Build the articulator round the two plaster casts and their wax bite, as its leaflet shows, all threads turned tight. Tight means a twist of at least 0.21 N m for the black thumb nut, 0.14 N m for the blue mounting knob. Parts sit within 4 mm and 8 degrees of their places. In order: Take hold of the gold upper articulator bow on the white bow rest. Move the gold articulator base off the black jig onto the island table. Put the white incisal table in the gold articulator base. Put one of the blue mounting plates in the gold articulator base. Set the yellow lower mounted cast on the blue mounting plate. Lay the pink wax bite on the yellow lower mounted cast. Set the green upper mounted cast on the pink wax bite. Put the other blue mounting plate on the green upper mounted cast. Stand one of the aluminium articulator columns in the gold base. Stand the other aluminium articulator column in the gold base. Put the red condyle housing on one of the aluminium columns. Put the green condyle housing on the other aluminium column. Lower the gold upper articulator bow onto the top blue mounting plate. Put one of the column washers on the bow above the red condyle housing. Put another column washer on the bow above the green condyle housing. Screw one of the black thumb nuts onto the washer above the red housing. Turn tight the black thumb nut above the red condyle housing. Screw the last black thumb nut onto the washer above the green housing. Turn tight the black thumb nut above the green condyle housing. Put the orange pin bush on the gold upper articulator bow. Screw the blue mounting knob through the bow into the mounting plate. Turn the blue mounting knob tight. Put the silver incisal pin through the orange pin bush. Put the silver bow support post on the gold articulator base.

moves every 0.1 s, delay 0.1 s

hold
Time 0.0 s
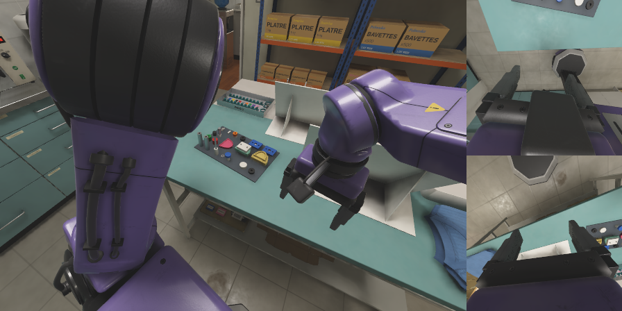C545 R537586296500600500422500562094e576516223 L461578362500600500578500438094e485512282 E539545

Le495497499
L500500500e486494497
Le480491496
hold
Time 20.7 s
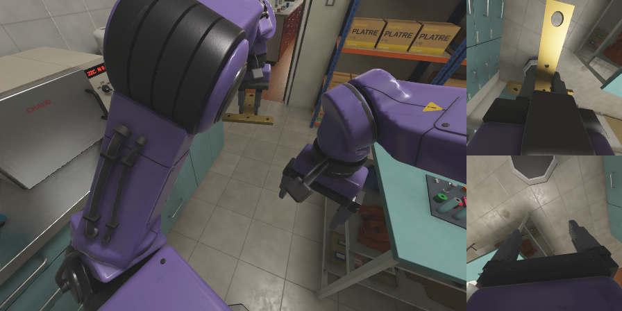C545 R536586296500600500422500562094e576516223 L510577370500600500599500487034e489516289 E539545

B500500557
L501499498 B500500550
R501500499 B500500542
L502499499 B500500534
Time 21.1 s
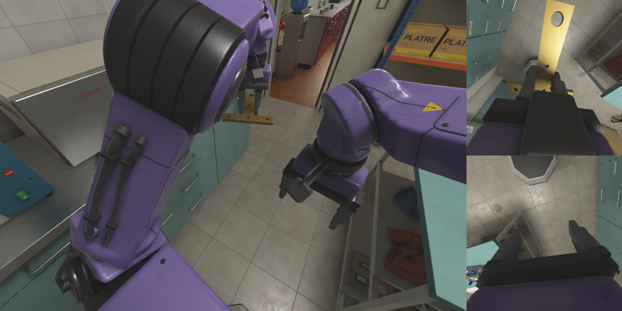C545 R537586296500600500422500562094e576516223 L510577370500600500599500487034e489516289 E539545

B500500525
B500500517
R501500499 L502499499 B500500508
hold
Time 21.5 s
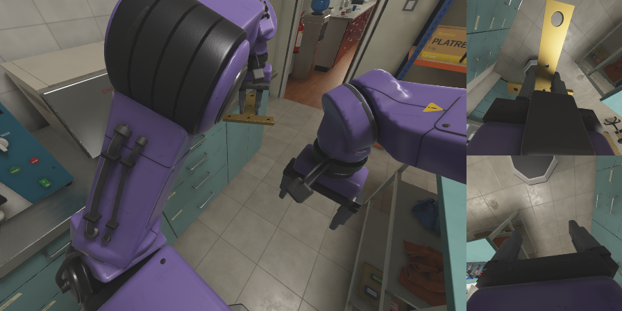C545 R537586296500600500422500562094e576516223 L511577370500600500599500487034e489516289 E539545

hold
R501499499
hold
hold
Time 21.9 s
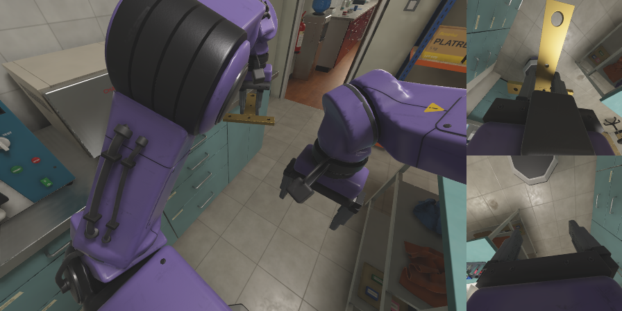C545 R537586296500600500422500562094e576516223 L511577370500600500599500487034e489516289 E539545

hold
hold
B503500500
B508500500
B513500500
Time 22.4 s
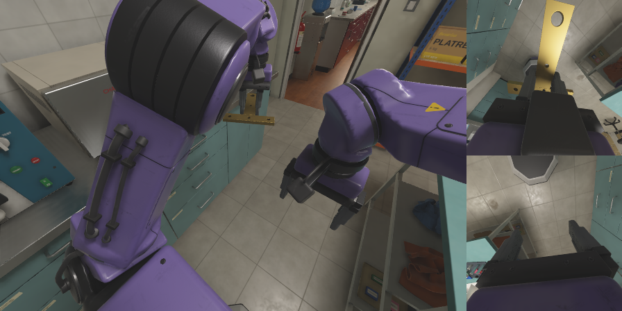C545 R537586296500600500422500562094e576516224 L511577370500600500599500487034e490516290 E539545

B517500500
B522500500
B527500500
B532500499
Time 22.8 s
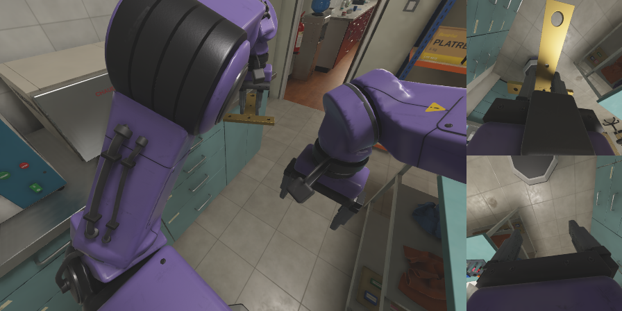C545 R537586296500600500422500562094e576516224 L511577370500600500599500487034e489516289 E539545

B536500499
B540500499
B544500500
B548500499
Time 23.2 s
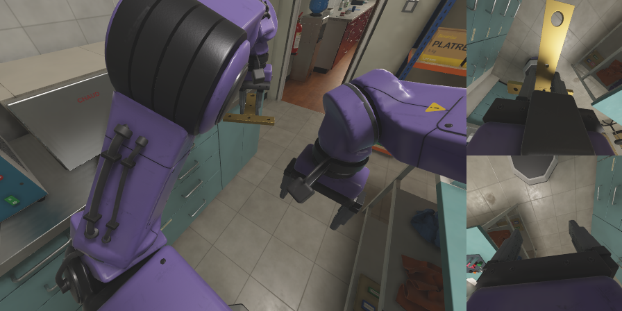C545 R537586296500600500422500562094e576516223 L511577370500600500599500487034e489516289 E539545

B552500499
B556500499
B559500499
B562500499
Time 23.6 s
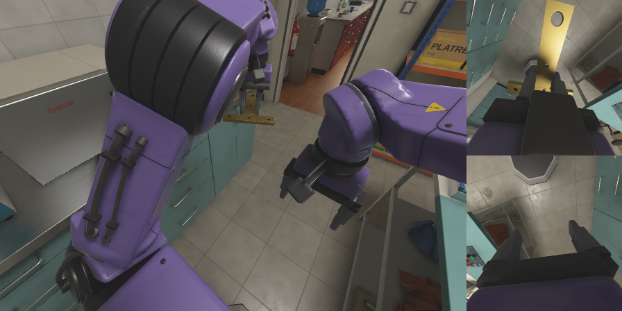C545 R537586296500600500422500562094e576516224 L511577370500600500599500487034e489516289 E539545

B565500499
B568500499
B571500499
B573500499
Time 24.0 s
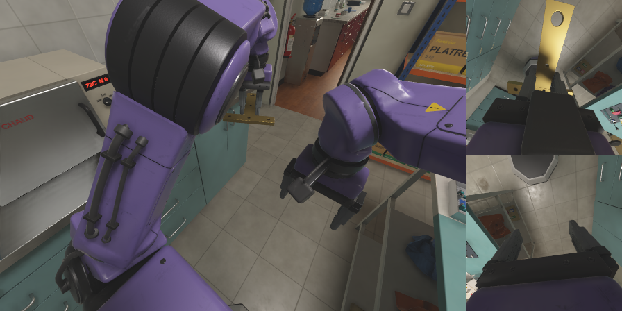C545 R537586296500600500422500562094e576516224 L511577370500600500599500487034e489516289 E539545

B575500499
B577500499
B578500499
B579500499
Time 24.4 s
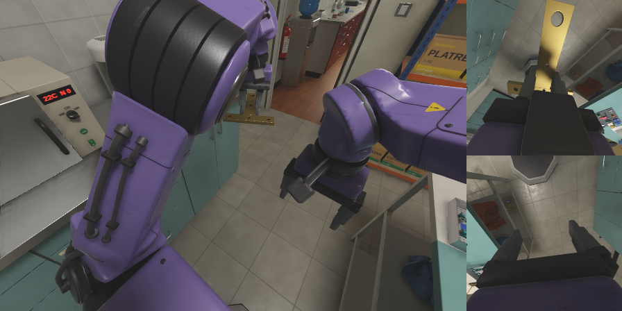C545 R537586296500600500422500562094e576516223 L511577370500600500599500487034e489516289 E539545

B580500498
B581500498
B581500498
B581500499
